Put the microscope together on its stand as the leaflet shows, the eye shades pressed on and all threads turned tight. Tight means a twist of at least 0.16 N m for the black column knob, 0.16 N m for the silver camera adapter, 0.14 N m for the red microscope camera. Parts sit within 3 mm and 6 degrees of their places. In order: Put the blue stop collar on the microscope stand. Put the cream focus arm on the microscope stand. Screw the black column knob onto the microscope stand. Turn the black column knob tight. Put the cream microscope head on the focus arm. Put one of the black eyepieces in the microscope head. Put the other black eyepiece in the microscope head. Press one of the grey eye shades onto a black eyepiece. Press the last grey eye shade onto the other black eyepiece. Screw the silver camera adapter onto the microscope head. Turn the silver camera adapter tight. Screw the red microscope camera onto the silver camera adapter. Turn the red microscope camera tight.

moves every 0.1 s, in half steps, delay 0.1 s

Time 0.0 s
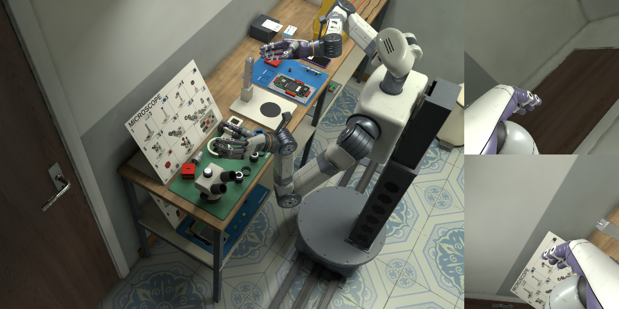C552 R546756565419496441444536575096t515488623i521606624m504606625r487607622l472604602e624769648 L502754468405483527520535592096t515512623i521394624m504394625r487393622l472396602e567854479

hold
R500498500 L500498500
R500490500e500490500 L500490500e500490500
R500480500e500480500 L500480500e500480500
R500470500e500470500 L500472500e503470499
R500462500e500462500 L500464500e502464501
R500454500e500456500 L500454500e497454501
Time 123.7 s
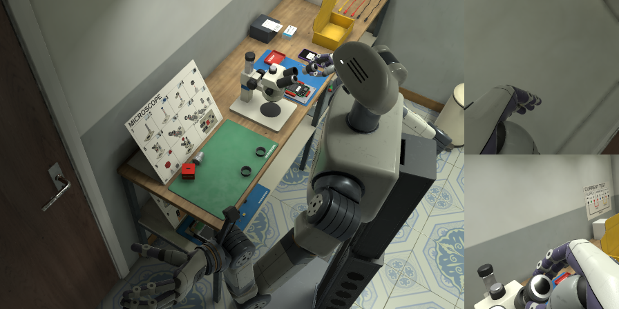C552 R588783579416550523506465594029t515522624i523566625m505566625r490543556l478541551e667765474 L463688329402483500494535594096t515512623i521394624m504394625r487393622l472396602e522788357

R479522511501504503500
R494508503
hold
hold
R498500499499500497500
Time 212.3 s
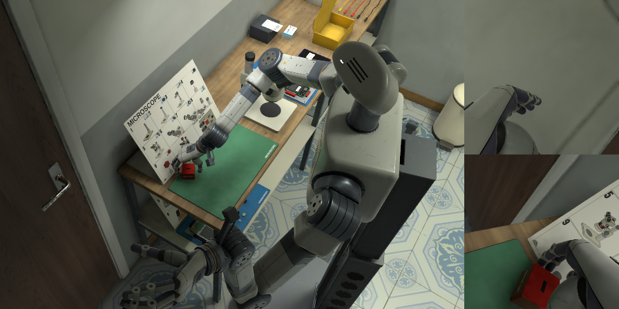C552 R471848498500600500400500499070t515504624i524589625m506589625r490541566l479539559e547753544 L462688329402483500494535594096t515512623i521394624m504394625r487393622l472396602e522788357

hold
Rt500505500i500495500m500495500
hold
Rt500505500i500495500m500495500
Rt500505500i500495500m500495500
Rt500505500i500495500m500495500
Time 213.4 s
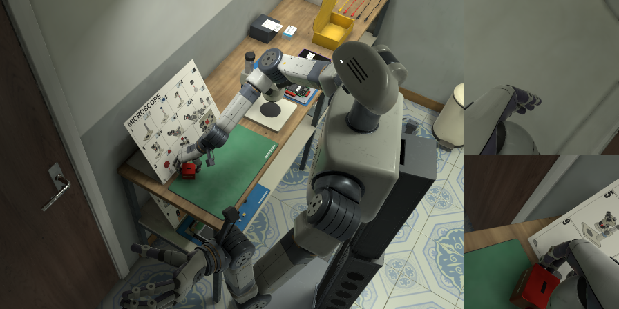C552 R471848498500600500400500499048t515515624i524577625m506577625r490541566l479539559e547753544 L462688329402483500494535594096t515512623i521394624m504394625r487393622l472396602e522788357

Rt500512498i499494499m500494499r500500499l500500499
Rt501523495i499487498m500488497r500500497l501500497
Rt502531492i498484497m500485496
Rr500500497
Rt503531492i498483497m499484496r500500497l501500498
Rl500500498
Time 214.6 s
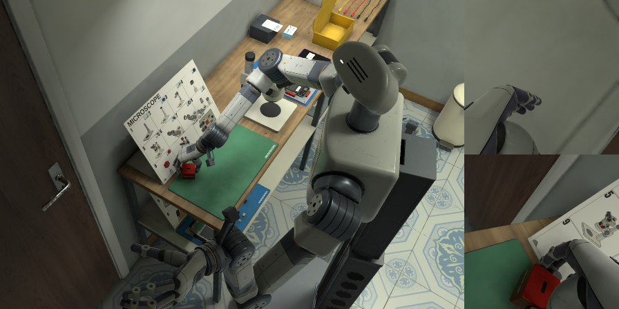C552 R471848498500600500400500499044t515517624i523576625m506576625r490540558l479540553e547753544 L462688329402483500494535594096t515512623i521394624m504394625r487393622l472396602e522788357

R521430524499516502500e523458539
R540422542500526500500r499501499l500501499
R554424558500534500500
R559426565500540500500
R562436567500542500500
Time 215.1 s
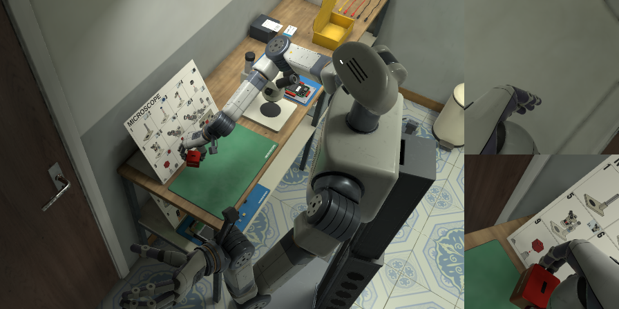C552 R477832505499600500401499514044t515517624i523576625m506576625r490542556l478541551e555745553 L462688329402483500494535594096t515512623i521394624m504394625r487393622l472396602e522788357

R560440563498542499500e559468537
R558444562498542499500e556470531
R555448560500542500500e552472526
R555450560501542498500e550474522
R551452558501542498500e546474520
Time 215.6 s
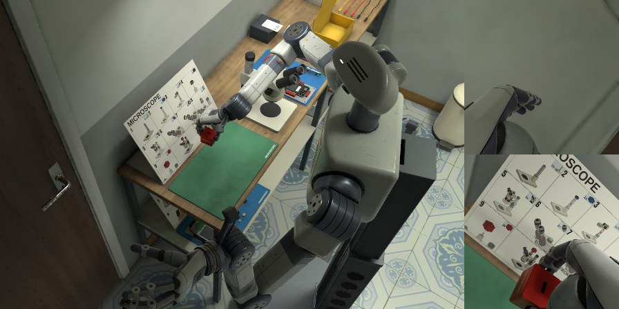C552 R491818521499600500412499548044t515517624i523576625m506576625r490542556l478541551e570738563 L462688329402483500494535594096t515512623i521394624m504394625r487393622l472396602e522788357

R551454558501544498500e545476518
R551456556500544500500e545478515
R551454556500542500500e546476513
R549456555500542500500
R550456553500542500500t502532491r500501500
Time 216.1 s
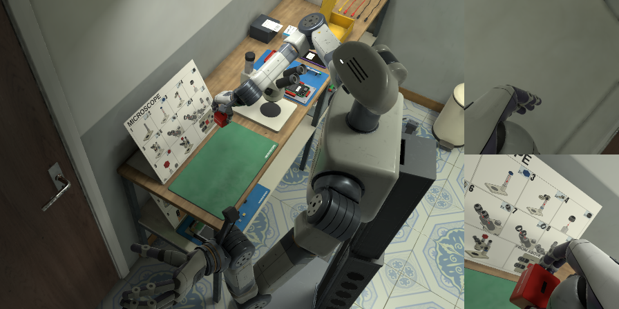C552 R504806535499600500435499576044t515517624i523576625m506576625r490542556l478541551e582732567 L462688329402483500494535594096t515512623i521394624m504394625r487393622l472396602e522788357

R548456552498542499500
R549456555499542497500
R549456555501542498500
R551456556500544500500
R550456553500542500500
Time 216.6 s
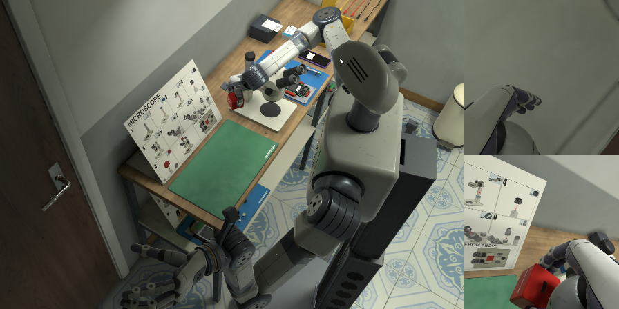C552 R516796548499600500465499594044t515517624i523576625m506576625r490543556l478541551e593727569 L462688329402483500494535594096t515512623i521394624m504394625r487393622l472396602e522788357

R551454556500542500500
R551452556500542500500
R552452557500542500500
R555450560500542500500
R558450562501542498500
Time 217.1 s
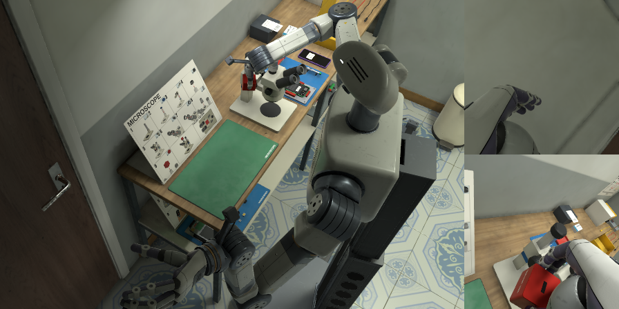C552 R528784562498600500500500600044t515517624i523576625m506576625r490543556l478541551e604722569 L462688329402483500494535594096t515512623i521394624m504394625r487393622l472396602e522788357

R559450565501542498500
R564450568498542499500
R565450571500540500500
R565456571500536500500
R560470563500530500500
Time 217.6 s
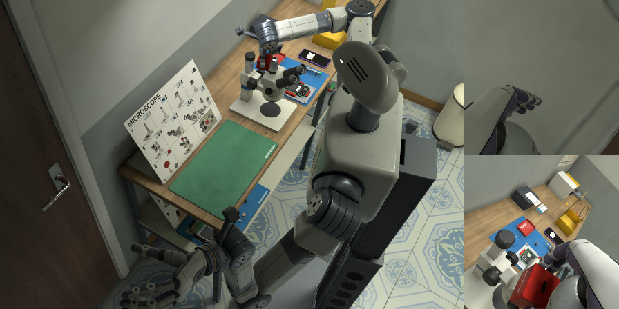C552 R543772578498600500535500594044t515517624i523576625m506576625r490543556l478541551e617718567 L462688329402483500494535594096t515512623i521394624m504394625r487393622l472396602e522788357

R545494550500522500500
R531514534501516498500
R513518517501508498500
R503510506
hold
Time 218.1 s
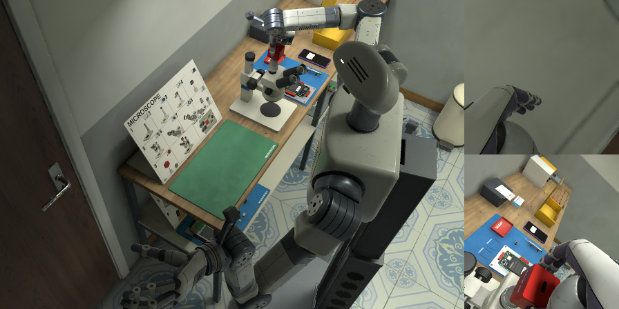C552 R553771589499600501551500586044t515517624i523576625m506576625r490543556l478541551e623716566 L463688329402483500494535594096t515512623i521394624m504394625r487393622l472396602e522788357

hold
hold
hold
R499500502499500497500
R497504501499500495500
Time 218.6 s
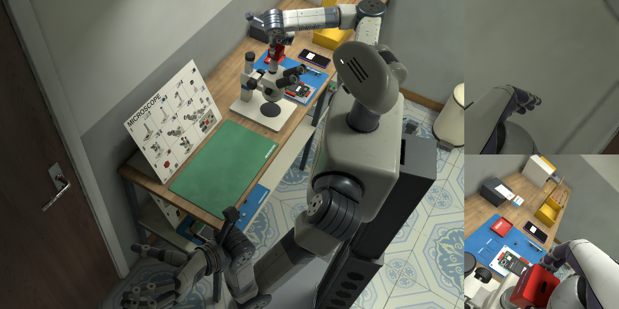C552 R553771589499600501551500586044t515517624i523576625m506576625r490543556l478541551e623716566 L463688329402483500494535594096t515512623i521394624m504394625r487393622l472396602e522788357

R497508501
R498510499
R502510501
R502510501
hold
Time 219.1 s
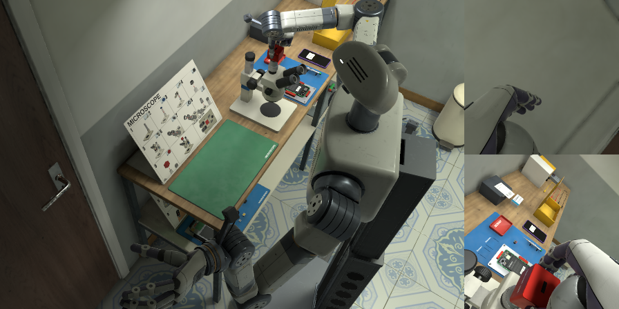C552 R552773589501600500551499586044t515517624i523576625m506576625r490543556l478541551e622717566 L462688329402483500494535594096t515512623i521394624m504394625r487393622l472396602e522788357

Rt501531492i500484497m500484495
hold
hold
R500502500499508502500t500527494i499486498m499486496
R500500500501520503500t500523495i498488498m499488497
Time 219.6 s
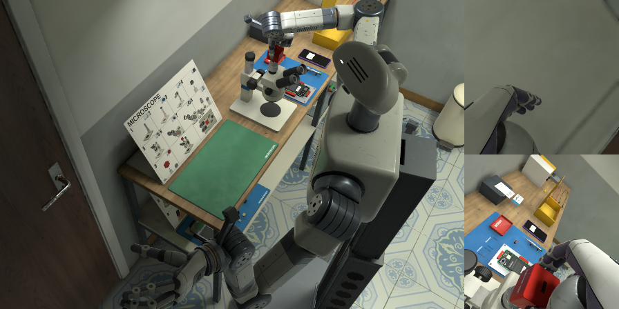C552 R553774589501600500551499586044t515517624i525576625m506576625r490543556l478541551e622717566 L463688329402483500494535594096t515512623i521394624m504394625r487393622l472396602e522788357

R500500500501538503500t501521496i498490498m499489497
R501500498500550500500t501519496i499491498m499490497
R501500498500542500500t502518497m500491498
R499500497500526500500t501517497i499492499
R501500498500516500500i499492499m500491498
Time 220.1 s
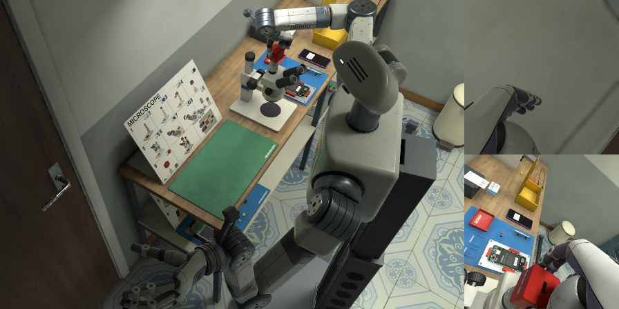C552 R553774589500600500573500568045t514517624i524576625m506577625r490543556l478541551e616718568 L462688329402483500494535594096t515512623i521394624m504394625r487393622l472396602e522788357

R500500500500512500500t502516498
R500502500500512500500m499492498
R500502500500512500500
R498502499500512500500
R498502499498512499500t502515498i499493499e491500504
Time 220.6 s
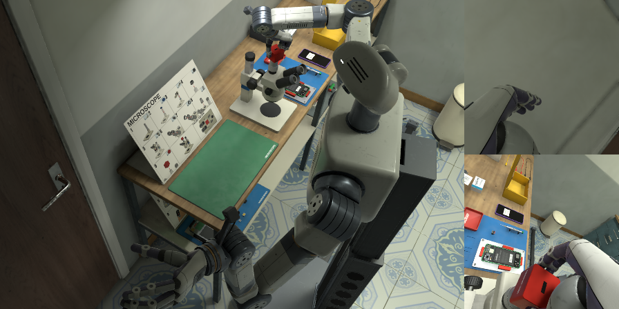C552 R553774589500600500581500559045t515516624i524576625m506577625r490543556l478541551e614719568 L463688329402483500494535594096t515512623i521394624m504394625r487393622l472396602e522788357

R498502499498512499500e491498504
R498502499500512500500e490482501 Le502500501
R498502499500512500500
R500500500500514500500
R500500500500514500500
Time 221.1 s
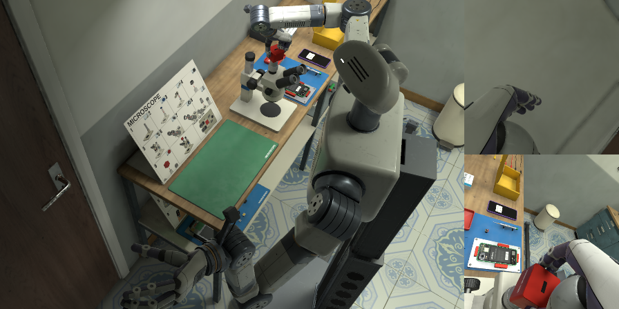C552 R553774589500600500585500552045t515517624i524577625m506577625r490543556l478541551e612718568 L463688329402482500494535594096t515512623i521394624m504394625r487393622l472396602e523788357

Re496486500 Le498500499
hold
hold
hold
hold
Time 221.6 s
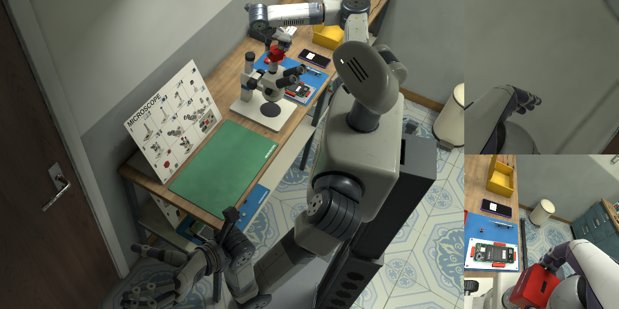C552 R553774589500600500588500547045t516517625i524577625m506577625r490543556l478541551e611715569 L463688329402483500494535594096t515512623i521394624m504394625r487393622l472396602e523788357

R500502500500498500500t500509499i500495500m500495499
R500502500500496500500t500501500i500499500m500499500
R500502500500494500500t500498500i500502500m500502500
R499502502500494500500t500496500i500504500m500504500
R499502502500492500500t500492500i500508500m500508500r500499501l500499501
R499500502500490500500t499485500i500515500m500514500r500498504l501498503
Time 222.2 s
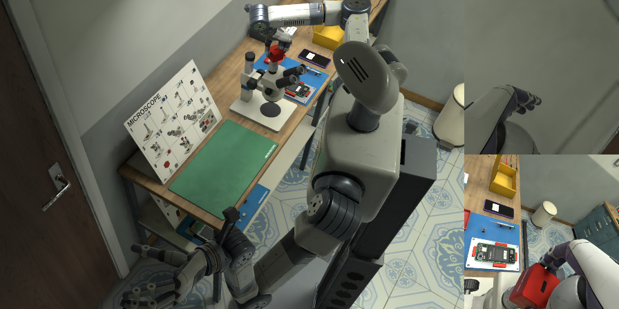C552 R553774589500600500587500550050t516514625i524579626m506579625r490543556l478541551e611716568 L463688329402483500494535594096t515512623i521394624m504394625r487393622l472396602e523788357

R500500500500482500500t499488500i500511500r500499503l501498505
R501500498500470500500t499493500r500499507l501499503
R501500498500436500500l500500502
R500500500500404500500l500500502
R502500501502382501500r500500502
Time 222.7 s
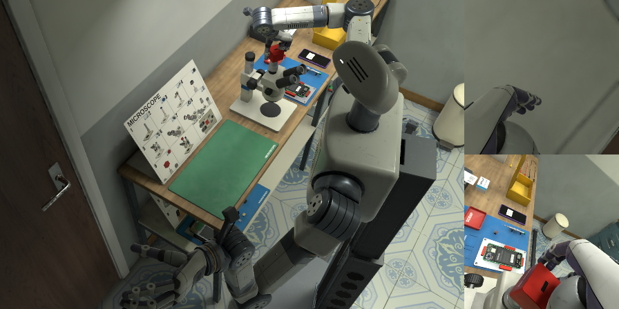C552 R552774589500600500573500568077t515501625i524592626m506593625r490540563l479539555e616718568 L462688329402483500494535594096t515512623i521394624m504394625r487393622l472396602e523788357

R502500501502378501500r500500502
R503498499502376501500l501500502
R500498500502378501500
R500498500501380503500
R500500500501382503500l500500501e573504448
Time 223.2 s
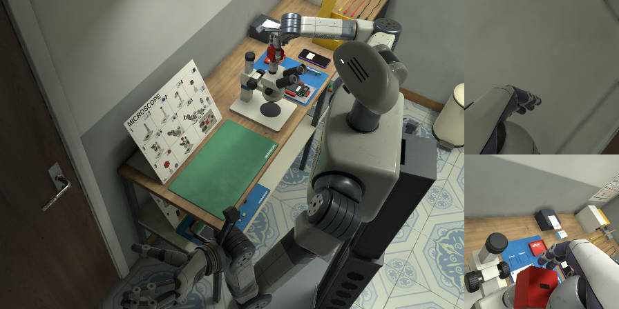C552 R552774589501600500481501598077t515501625i524592626m506593625r490540566l479539558e640730557 L463688329402483500494535594096t515512623i521394624m504394625r487393622l472396602e523788357

R502500501501392503500e554472464
R502500501501400503500e531442483
R501498503501408503500e514440496
R498498503499412502500
R496498502499412502500
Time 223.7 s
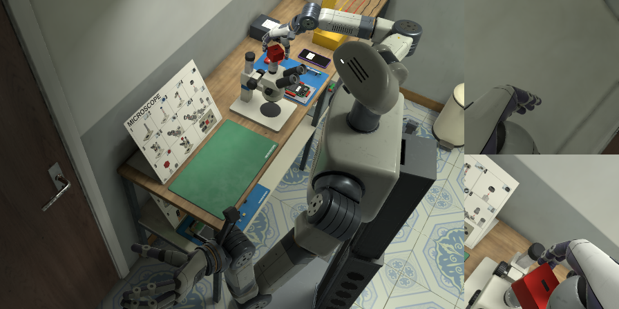C552 R553774589501600500412501547077t515501625i524592626m506593625r490540566l479539559e651723550 L463688329402483500494535594096t515512623i521394624m504394625r487393622l472396602e522788357

R497498501499406502500
R500500500499398502500e453520533
R499500502499390502500
R499500502500384500500
R499502502500380500500
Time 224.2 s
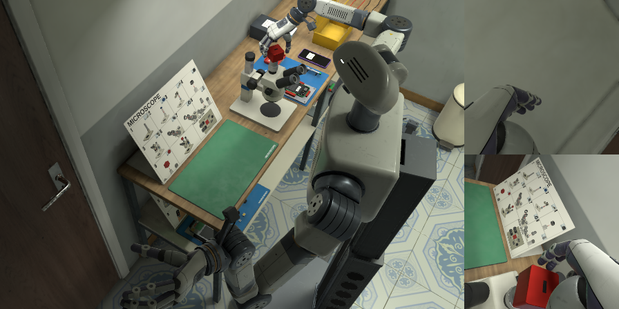C552 R553774589500600500405500468077t515501625i524592626m506593625r490540566l479539559e643724556 L463688329402482500494535594096t515512623i521394624m504394625r487393622l472396602e523788357

R498500499500376500500
R498502499501374498500
R500502500501376498500
R500502500502376497500
R500500500502376497500
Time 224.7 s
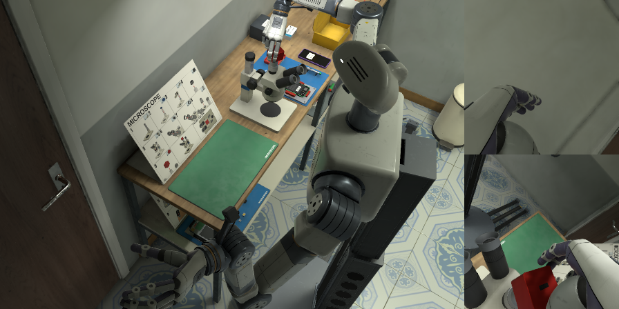C552 R552774589498600500477500403077t515501625i524592626m506593625r490540566l479539559e619718567 L462688329402483500494535594096t515512623i521394624m504394625r487393622l472396602e523788357

R500500500502390497500
R502500501499430497500
hold
hold
hold
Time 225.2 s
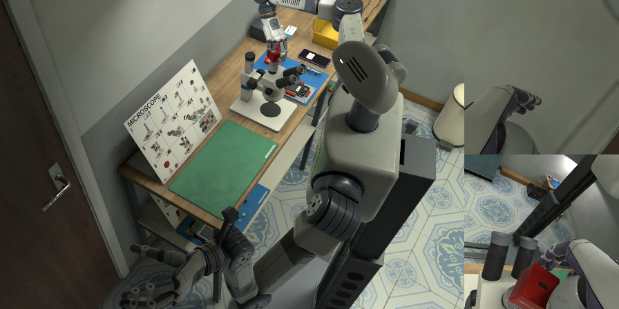C552 R552774589499600499547500412077t515501625i524592626m506593625r490540566l479539559e605717569 L462689328402483500494535594096t515512623i521394624m504394625r487393622l472396602e523788357

R500502500501500498500
hold
Rt500503500i500496500m500495500
R500500500500502500500
R500500500500504500500m500495500
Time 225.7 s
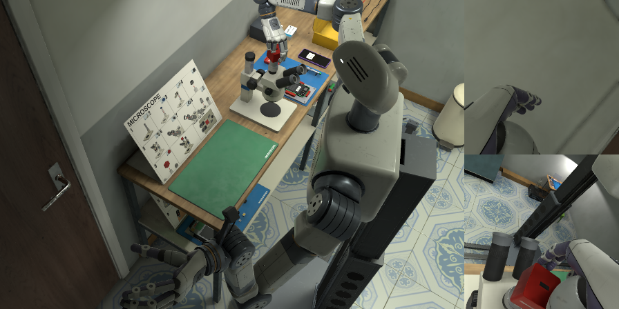C552 R552774589500600500547500412076t515501625i524592626m506592625r490540566l479539559e605717569 L462688329402483500494535594096t515512623i521394624m504394625r487393622l472396602e523788357

R502500501500506500500t500503500i500496500m500495500
R500500500500506500500i500496500m500495500
R500500500500506500500t500503500m500495500
R500500500500506500500t500503500i500496500m500495500
Ri500496500m500495500
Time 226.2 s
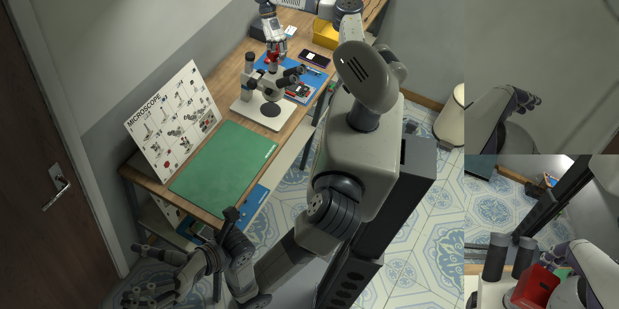C552 R552774589500600500543500410064t515505625i524585626m506583625r490540566l479539559e606717569 L463688329402483500494535594096t515512623i521394624m504394625r487393622l472396602e523788357

R500500500500506500500t500503500i500496500m500495500
R500500500500510500500t500503500i500495500m500495500
R500500500500518500500t500503500i500495500m500499500
R500500500500532500500t500503500i500495500
R499500502502552501500t500504500i500494500
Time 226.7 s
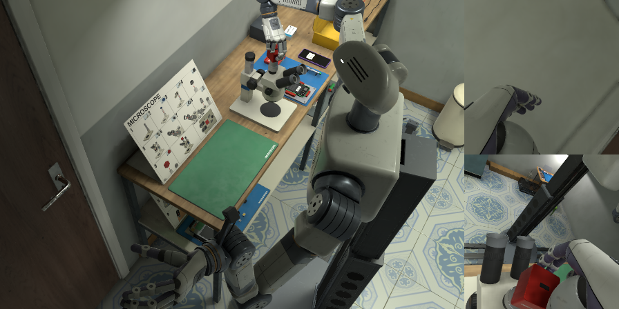C552 R553774589500600500536500407054t515509625i524578626m506579626r490540566l479539559e607717569 L463688329402483500494535594096t515512623i521394624m504394625r487393622l472396602e523788357

R499500502502580501500i500494500
R500500500500604500500t500504500i499499500
R502500501499618502500t500505500e594522474 Le498500499
R501502503499620502500
R499502502499622502500t501503499i500494499m500497499
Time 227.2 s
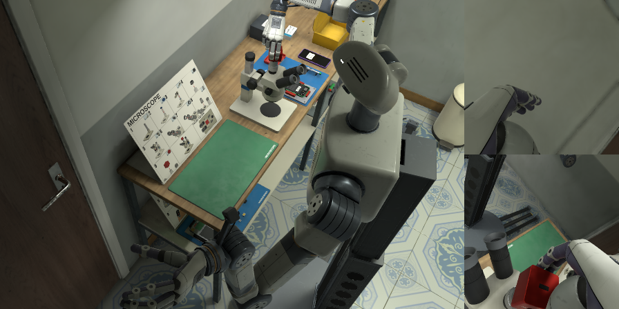C552 R553774589501600501469501405049t515514625i524577626m506580626r490540566l479539559e620719566 L463688328402483500494535594096t515512623i521394624m504394625r487393622l472396602e523788357

R500502500499622502500t501507499i500491499m500493499r500500498l500500498
R500500500501622503500t501513498i499488498m500491498r500500497l501500497e600526445
R502500501502618501500i499490498
R502500501502610501500t501514498r500500497l501501497
R502500501501602503500r500500497e556488461
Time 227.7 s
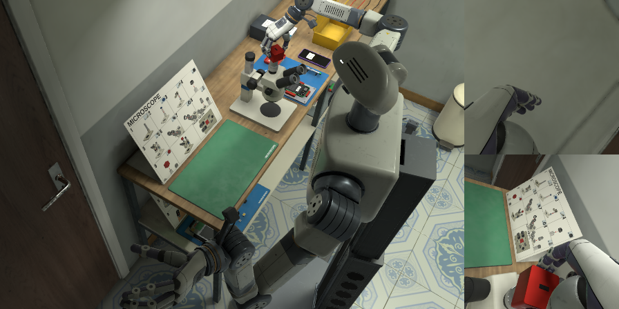C552 R552774589501600500403501474046t515515624i524574626m506578625r490540564l479539557e643725556 L462688328402483500494535594096t515512623i521394624m504394625r487393622l472396602e522788357

R503500499501596503500m500494499l500501498
R503500499500592500500r500500497l500500498e522490483
R501500498500590500500e507514492
R501502498500596500500m499493498r500501497l500501498e493550500
R501502498501604498500e472552516
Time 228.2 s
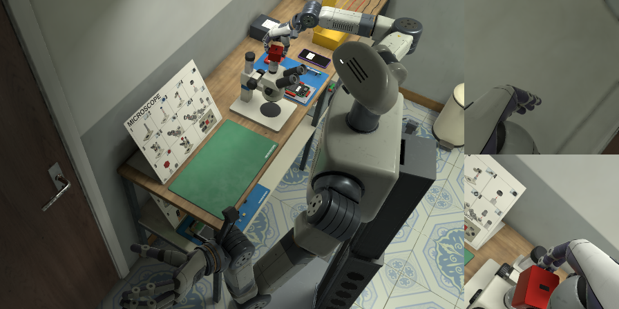C552 R552774589500600499415500552046t514515624i524574625m507578625r490540560l479540553e651723550 L462688329402483500494535594096t515512623i521394624m504394625r487393622l472396602e522788357

R501500498501612498500
R499500497501618498500r500501498l500501499
R499500497501620498500e413472560
R499500497499622497500
R500500500499620497500r499501499
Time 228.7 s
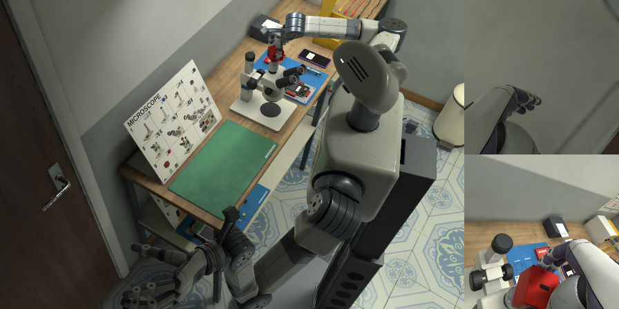C552 R552774589498600500490500599046t514515624i524575625m506578625r490542557l478542551e640726558 L463688329402483500494535594096t515512623i521394624m504394625r487393622l472396602e523788357

R498500499499618497500
R499500497500596496500
R499500497500568496500
R499500497499550497500
R499500497498544499500
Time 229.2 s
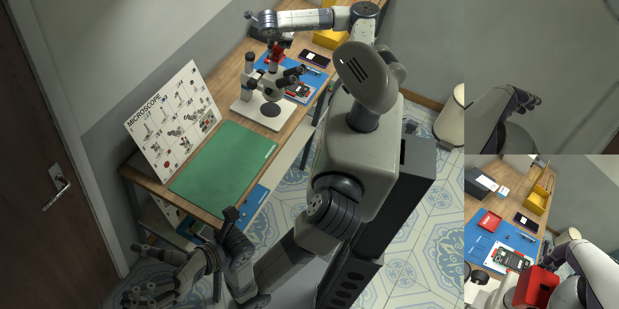C552 R553774590499600500568500573046t514515624i524575625m506578625r489543556l478542551e618719567 L462688329402483500494535594096t515512623i521394624m504394625r487393622l472396602e522788357

R499500497498542499500
R498500496499538497500e469482505 Le502500501
R498500496499524497500
hold
hold
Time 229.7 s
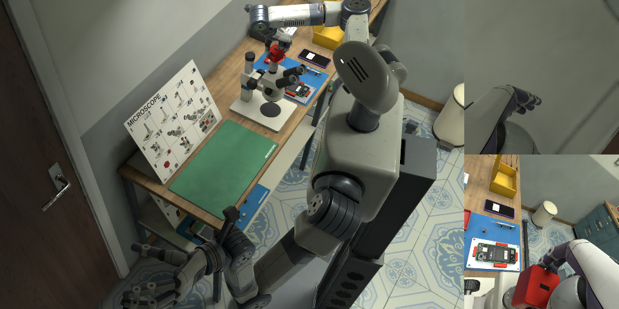C552 R553774589499600500588501548046t515516624i524575625m506578625r489543556l478542551e611716568 L463688329402483500494535594096t515512623i521394624m504394625r487393622l472396602e522788357

R498500499
hold
Rt501506499i499495499m500496499
R498500499500498500500t501500500i500499500m500499500
R498500499500496500500t500498500i500502500m500502500
R498500499501494498500t500496500i500504500m500504500
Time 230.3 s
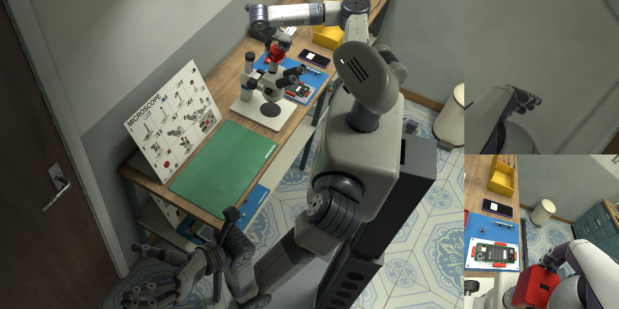C552 R553775590499600500588501547047t515515624i524576625m506579625r489543556l478542551e611716569 L463688329402483500494535594096t515512623i521394624m504394625r487393622l472396602e522788357

R498500499501492498500t500490500i500513500m500511500r500499502l500499501
R498500499500490500500t500487500i500519499m500515500r501497503l501498505
R500500500500486500500t500490500i500513500m500509500r500498506l500499503
R503500499500478500500i499505500r500499504l501499505
R503500499500454500500i499499500r500500503l501499504
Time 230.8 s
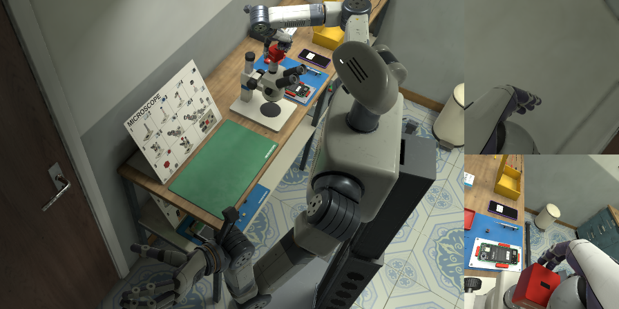C552 R552774589499600500584500554076t515503624i524594625m506593625r490540559l478540555e612716568 L462688329402483500494535594096t515512623i521394624m504394625r487393622l472396602e522788357

R500500500500418500500r500500502l501499504
R500500500500390500500i500499500r500500502
R503500499500380500500r500500502
R503498499502378501500r500500502l500500501e610556447
R500498500502376501500r500500502
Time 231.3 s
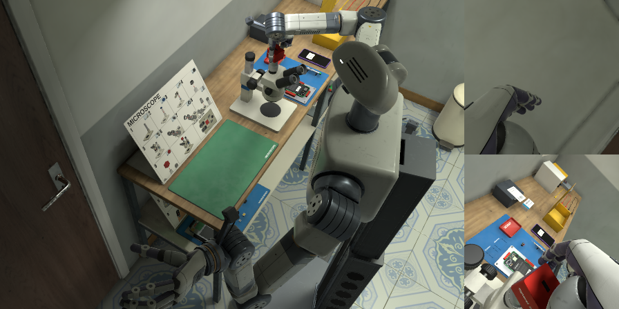C552 R552775589500600499532501595077t515501624i523592625m506593625r490540564l479539559e628724564 L462688329402483500494535594096t515512623i521394624m504394625r487393622l472396602e522788357

R500500500502378501500
R500502500502378501500
R500500500501386503500e563492456
R502498501501398503500e540458475
R501498503501406503500e518438492
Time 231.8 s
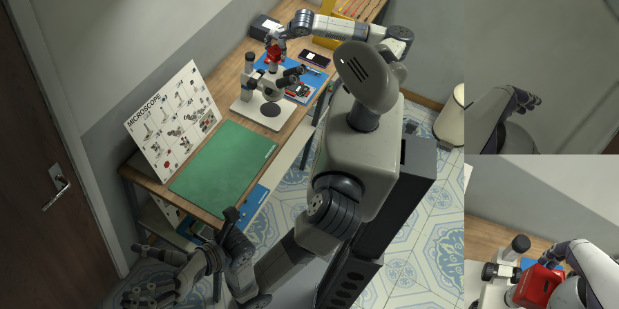C552 R552775589501600500436501577077t515501624i524592625m506593625r490540566l479539560e649730551 L463688329402483500494535594096t515512623i521394624m504394625r487393622l472396602e523788357

R499498502499410502500
R498498503498412503500
R499500502498412503500
R499500502499404502500
R500500500500396500500
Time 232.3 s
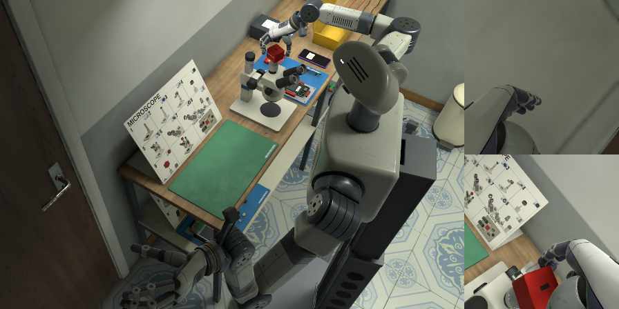C552 R553774589500600500401500512077t515501624i524592625m506593625r490540566l479539560e649723552 L463688329402483500494535594096t515512623i521394624m504394625r487393622l472396602e523788357

R497500501500386500500e425502548
R497502501500380500500
R497500501500376500500
R500500500500374500500
R500500500501374498500
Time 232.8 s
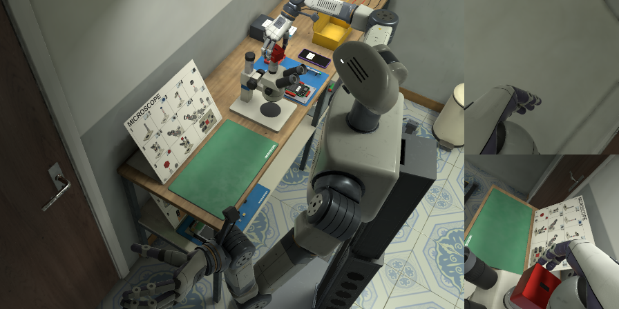C552 R552774589499600500432500427077t515501624i524592625m506593625r490540566l479539560e632722562 L463688329402483500494535594096t515512623i521394624m504394625r487393622l472396602e522788357

R500500500501376498500
R500502500502376497500
R500502500502376497500
R500500500502408497500
R500500500499454497500
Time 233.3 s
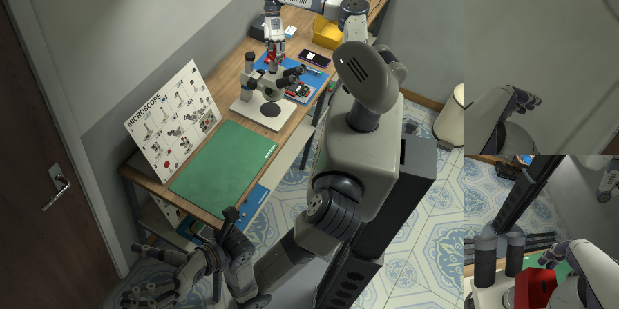C552 R552774589499600500528500404077t515501624i524592625m506593625r490540566l479539560e609717569 L462688329402483500494535594096t515512623i521394624m504394625r487393622l472396602e522788357

Re493490500
hold
hold
hold
R500500500501502498500t500506500i500495500m500495500
